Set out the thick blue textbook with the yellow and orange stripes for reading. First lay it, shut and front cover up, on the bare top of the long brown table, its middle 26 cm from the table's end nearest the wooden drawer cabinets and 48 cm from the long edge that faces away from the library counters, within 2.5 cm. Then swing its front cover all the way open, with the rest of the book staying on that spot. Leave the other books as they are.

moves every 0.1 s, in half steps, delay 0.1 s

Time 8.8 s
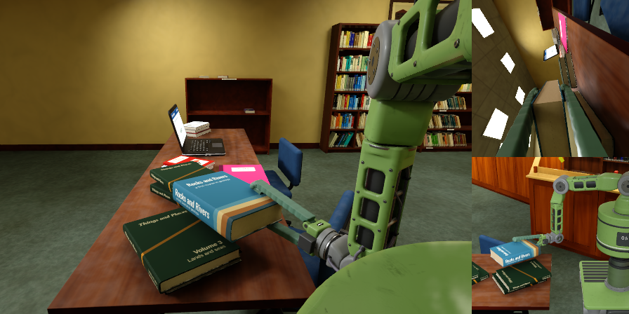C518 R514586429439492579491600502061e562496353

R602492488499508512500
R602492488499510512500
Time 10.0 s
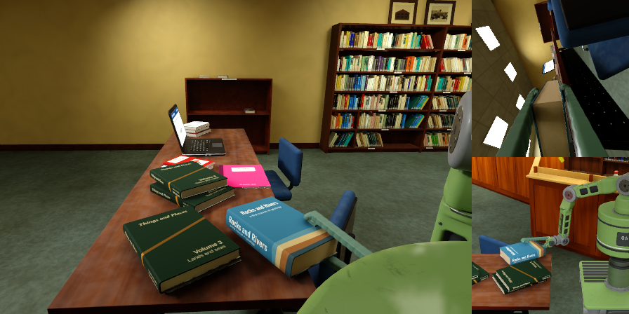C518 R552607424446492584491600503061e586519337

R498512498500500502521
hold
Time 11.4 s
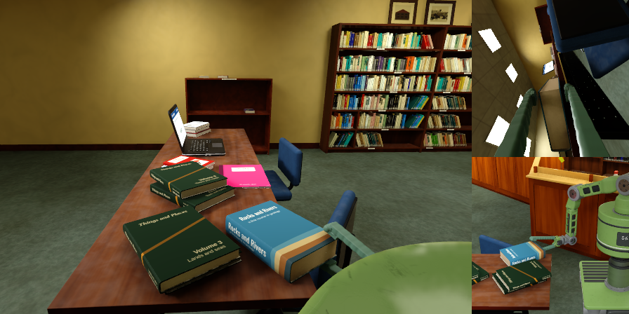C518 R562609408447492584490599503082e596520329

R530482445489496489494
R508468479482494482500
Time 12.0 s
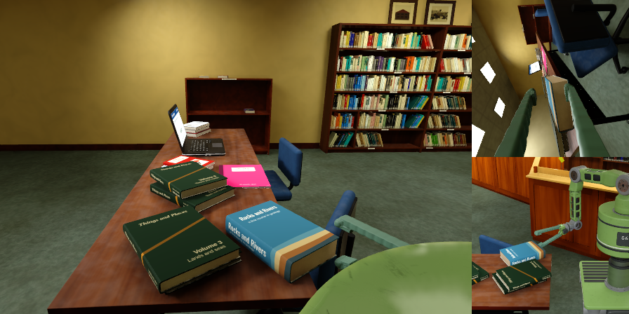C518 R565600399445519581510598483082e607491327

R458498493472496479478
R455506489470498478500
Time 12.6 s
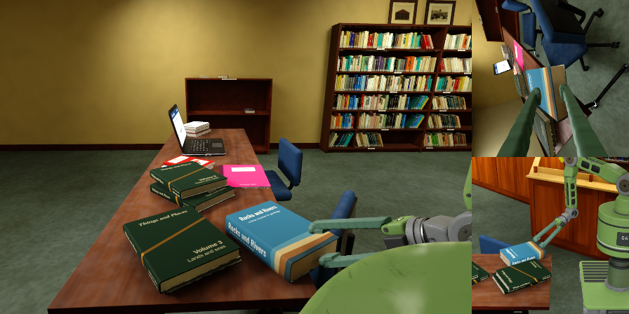C518 R551600396453556568532583454055e590460336

hold
R502498500
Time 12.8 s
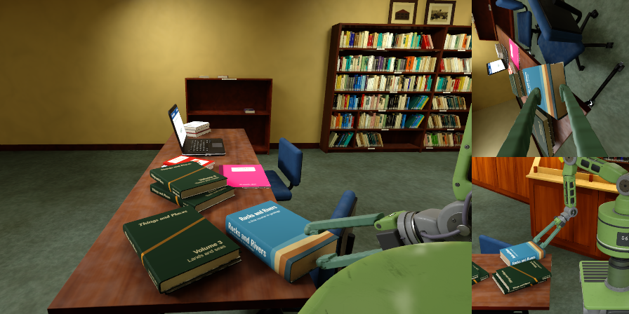C518 R550601396454559566534581452055e587456338

R500498502500500500500
hold
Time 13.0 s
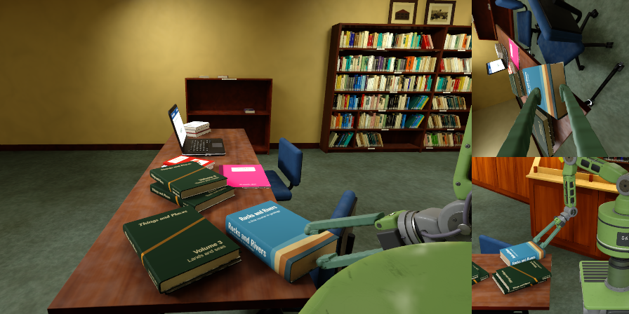C518 R550601396453559566534581452055e587456337

hold
R490500513
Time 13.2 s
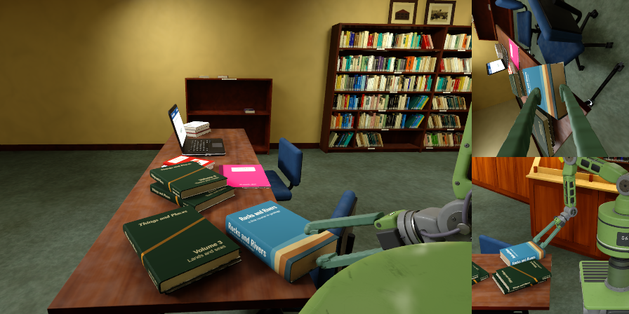C518 R550601396454559566534581452055e587456338

R481500524500498500500
R476502530
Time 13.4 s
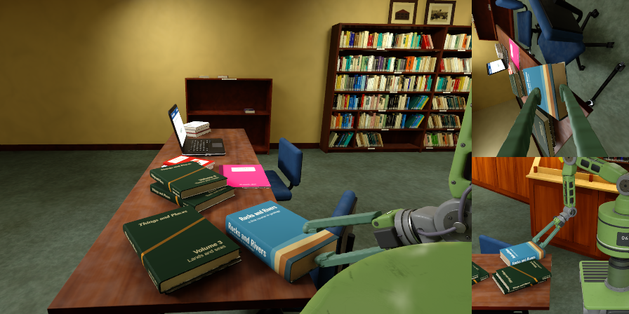C518 R549601398453559566534581452055e586456338

R476500533
R476500537
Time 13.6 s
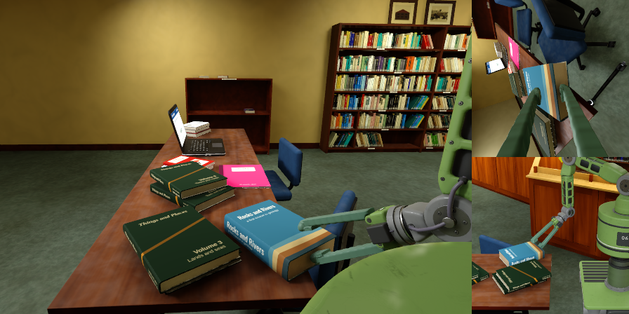C518 R547601400453559566534581452055e583456340

R476500537
R476500537
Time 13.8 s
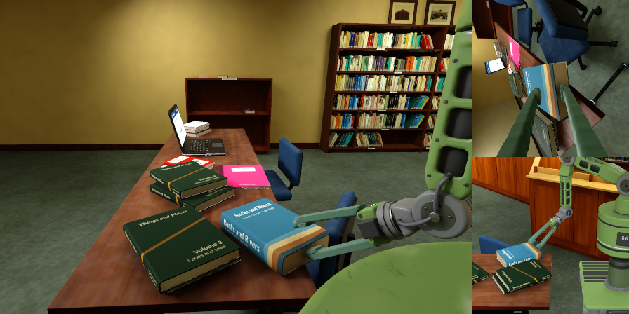C518 R544601404453559565534581452055e580456341

R473500539
R474500537
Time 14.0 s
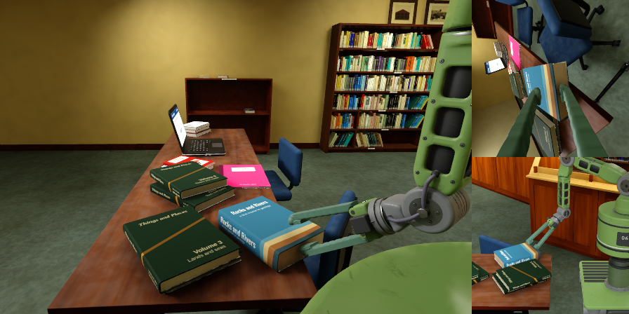C518 R542601408453559565534581452055e577456343

R476498533
R485486522
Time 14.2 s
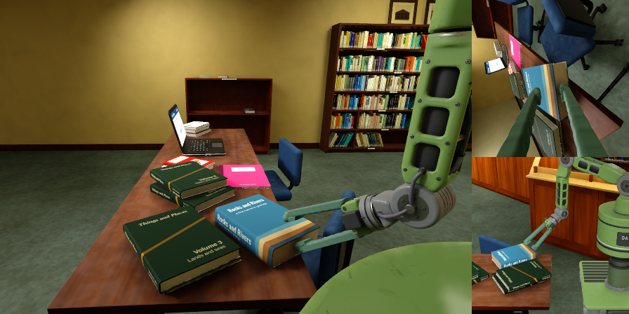C518 R539601412453559565534581452055e574456344

R495470509
R500456504
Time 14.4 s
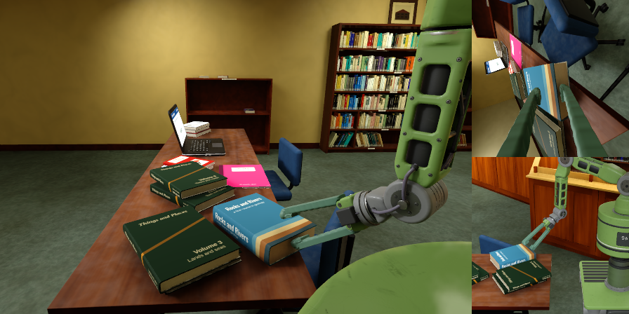C518 R538599413453559565534581452056e571455345

R498452504
R498468504
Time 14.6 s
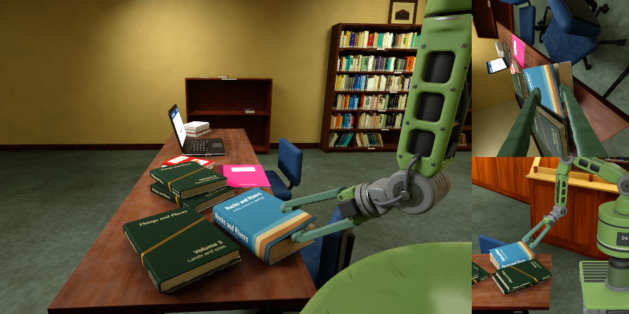C518 R538595413453559566534581452055e571451344

hold
hold
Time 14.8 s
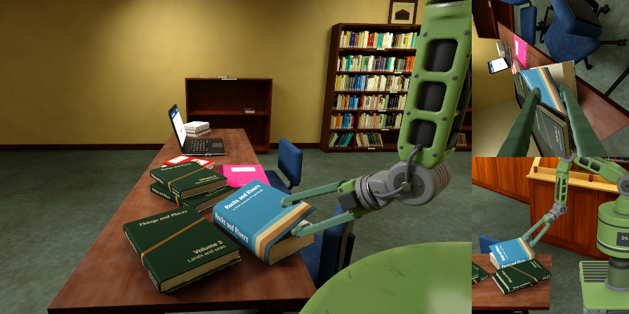C518 R538591413453559566534581452055e570448343

R500498502
R500496502502500498500
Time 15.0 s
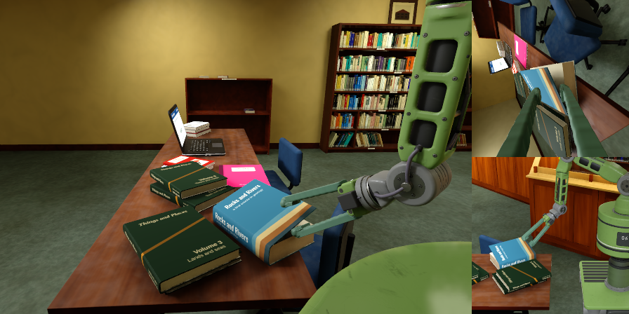C518 R538592413453559566534581452055e570448343

R497490508507492489500
R497482512514482480500
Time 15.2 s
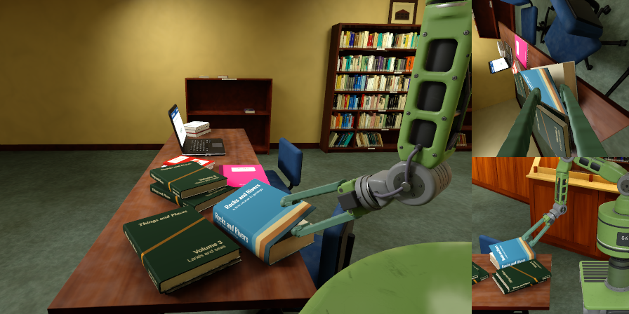C518 R538591414454559566536581453055e570448343

R497476512519478476500
R495474509519478476500
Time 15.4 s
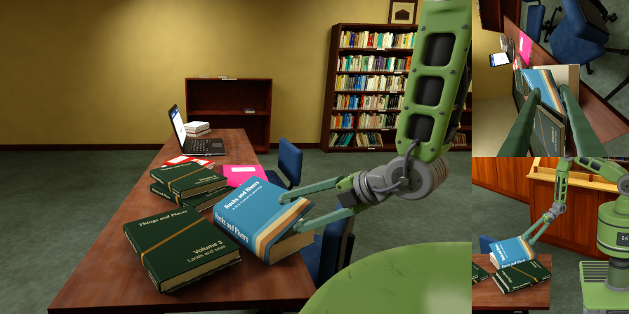C518 R537589415454559566547580461055e569446342

R491472505517478476500
R490470501519478476500
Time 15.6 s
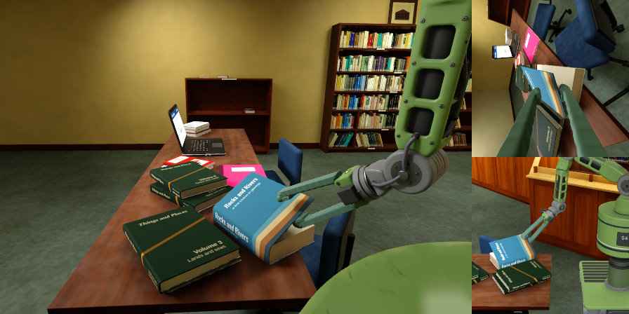C518 R537586416453559566557577471055e568444342

R488470497519478476500
R487472494517476476500
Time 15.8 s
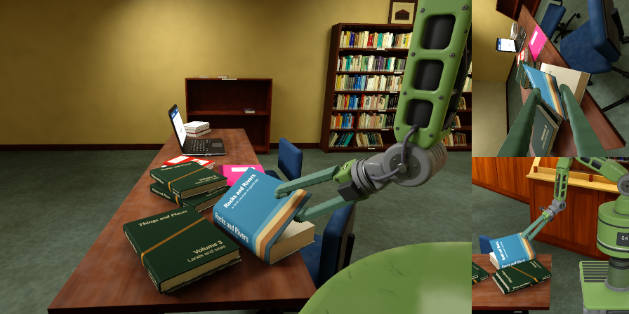C518 R536583415454559566566573482055e567441341

R485474490517476476500
R485474488519478476500
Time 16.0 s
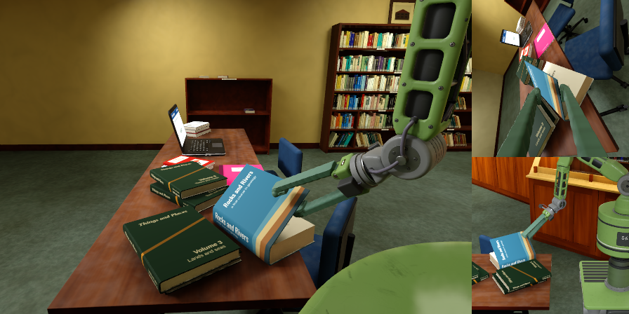C518 R534579415453559566574567493055e566438339

R483476486517478476500
R482478484517478476500
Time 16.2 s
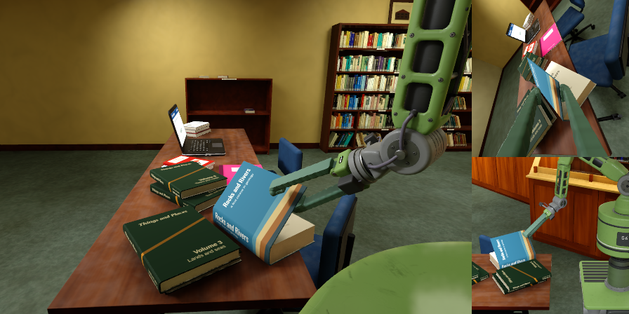C518 R533578414453559566579562501055e564435338

R478480481517478476500
R476482479517478476500
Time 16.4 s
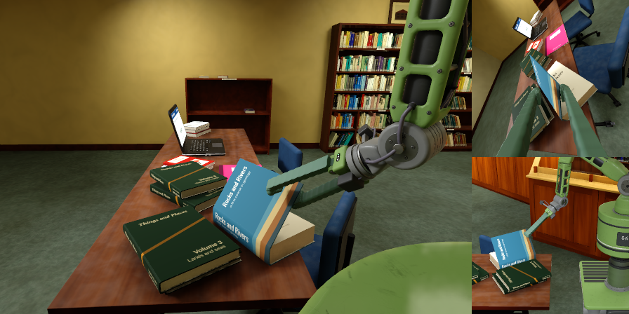C518 R530574411454559566585551514055e563432337

R474484477519476476500
R474486477519476476500
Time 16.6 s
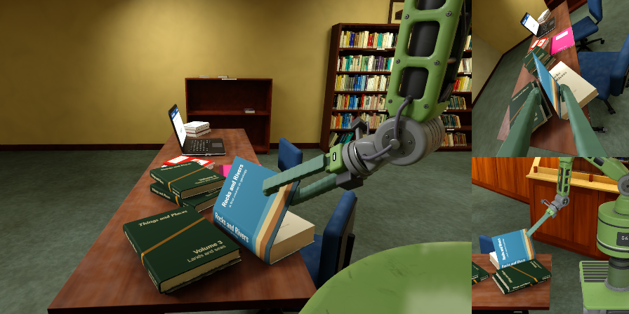C518 R528572409454559566588541525055e561429336

R475490475517478476500
R473490475517478476500
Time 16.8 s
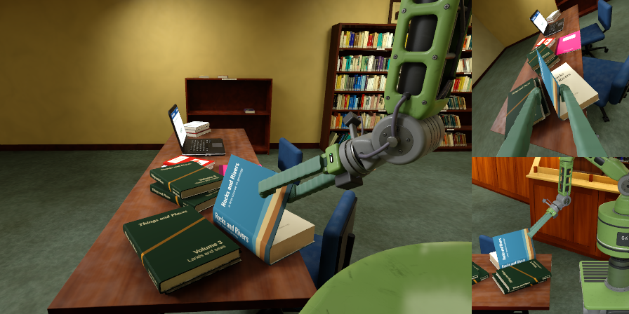C518 R525571406453559566589531535055e559428335

R471494475519478476500
R471498473519478478500
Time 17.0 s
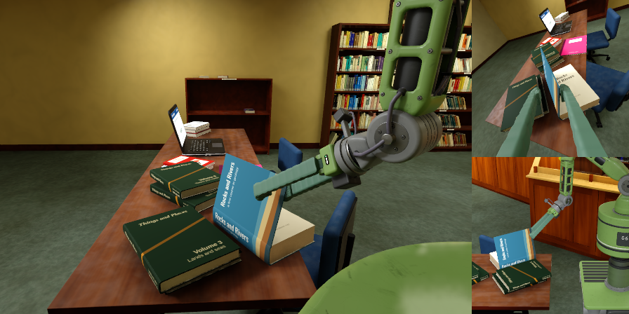C518 R522570404454559567588519544055e557426335

R471500473519478478500
R469500472519478476500
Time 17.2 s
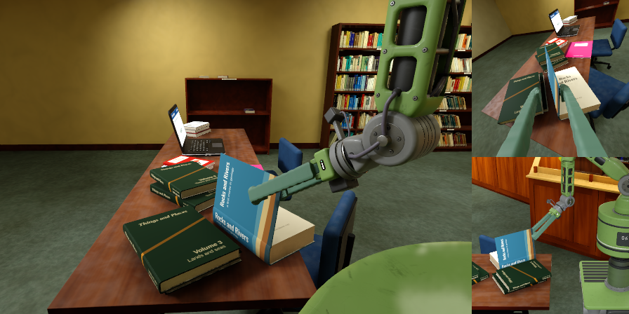C518 R518570400453558567585508552055e555426335

R467504476519478476500
R464508478521478478500
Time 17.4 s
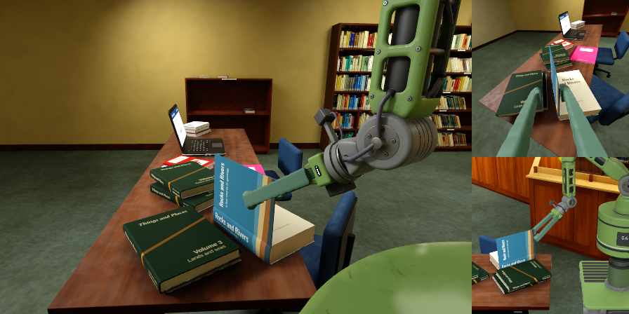C518 R515570397453558567580496559055e553426336

R464512480521478478500
R464514480521478478500
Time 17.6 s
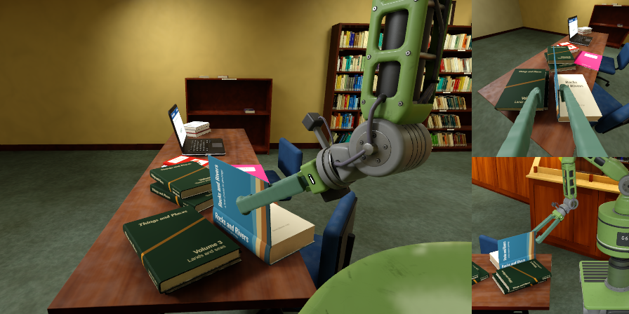C518 R511571395453556568574485565055e551427337

R462518480521478478500
R464520480521480478500
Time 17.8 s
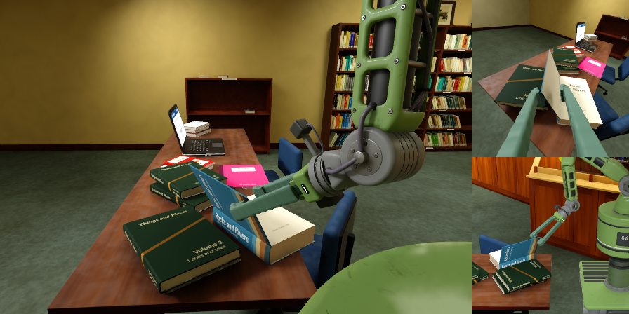C518 R508572394452555568569476568055e548430339

R466524482523480476500
R466530480523480476500
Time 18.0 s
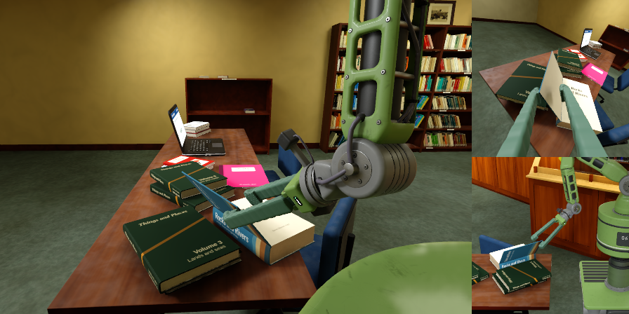C518 R503575391451554569558462571055e545433342

R466536480521480478500
R468542480523480478500
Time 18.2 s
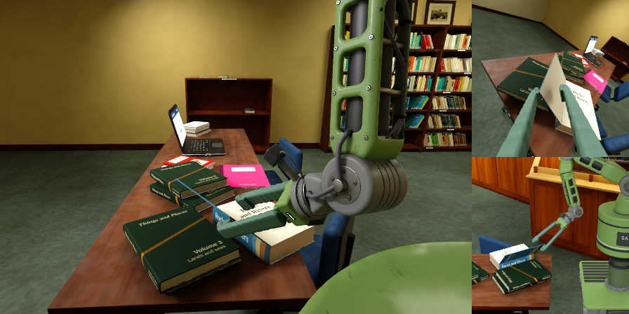C518 R499579389451553570549450572055e541438345

R470554482523480476500
R474562481523482478500
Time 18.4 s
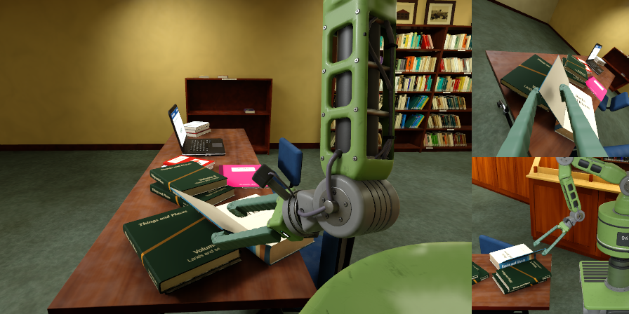C518 R495584386450551570538440570055e538445349

R487554476518486484500
R499538470511490489500
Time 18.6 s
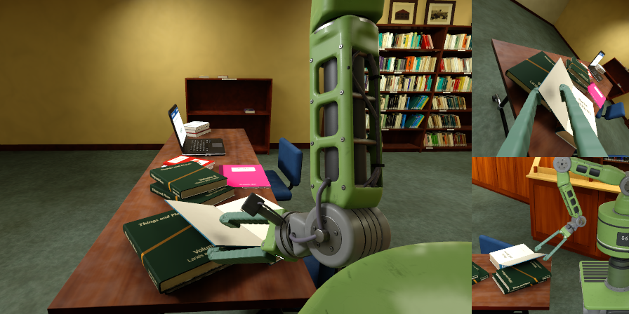C518 R493591384450549571529432567055e535455352

R514518465505496494500
R522500464502498498511
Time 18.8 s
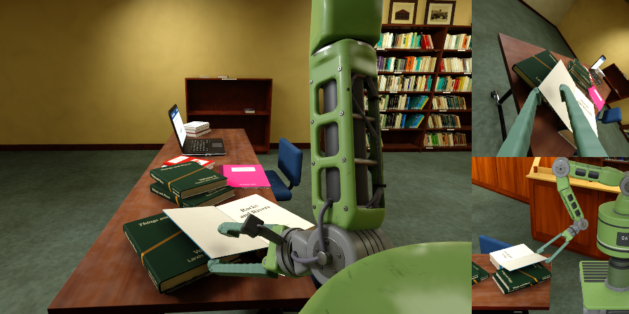C518 R493593382449548571525429566055e535462354

R526466465499494508500
R524436463498490520525
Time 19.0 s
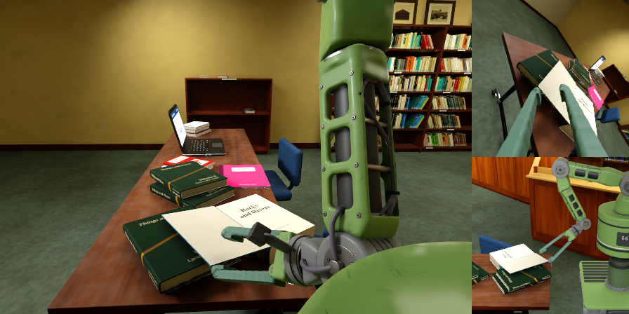C518 R496593377449548571524428566055e539464355

R522412466499488526500
R517406474499486528500
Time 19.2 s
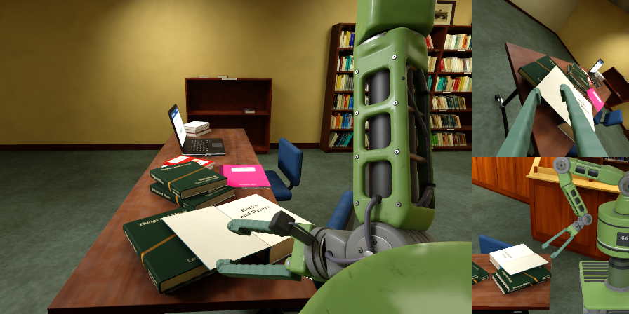C518 R499585373442544569528431567060e550460352

R510438483498488520500
R503478494499494508500
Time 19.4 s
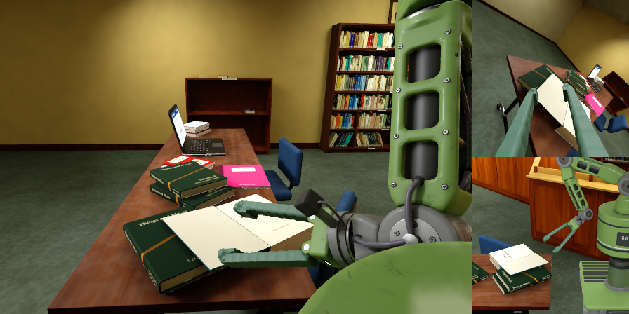C518 R501575370436539566531434568077e561454348

hold
hold
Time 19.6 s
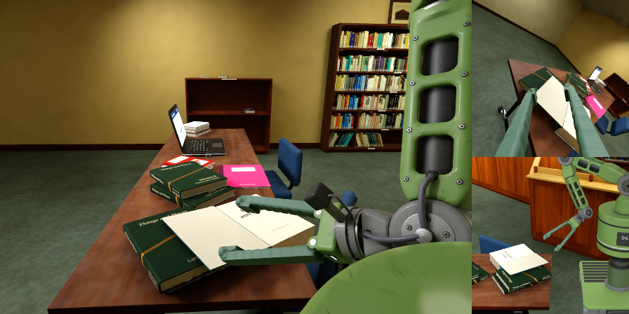C518 R500574370434538565531434569080e565451346

hold
R502500500
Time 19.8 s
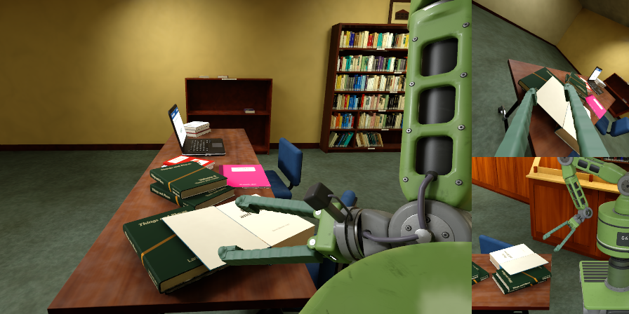C518 R500574370434538565531434569080e565452346

hold
R500500500
